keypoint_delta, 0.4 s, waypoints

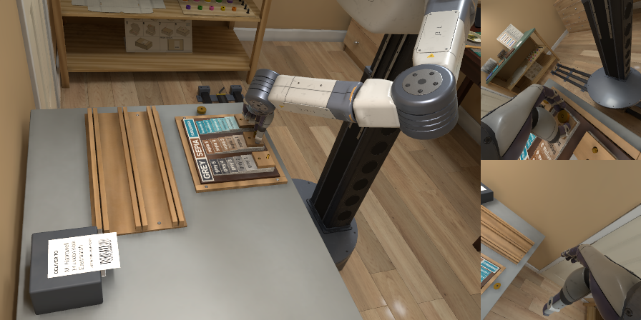R -46 373 1085, 0 100 0, -95 0 -30, 96, tips 15 -12 123, 21 106 124, 4 106 125, -13 107 122, -28 104 102. L 167 685 867, 1 100 0, -13 0 -99, 31, tips 15 -24 124, 24 -70 125, 6 -69 125, -10 -41 65, -21 -40 59. Camera 731, 11 67 74, 99 -17 0

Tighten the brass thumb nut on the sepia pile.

R499500501 L501500499535501507464500500t500500500i500500500m500499501r500501501l500500500
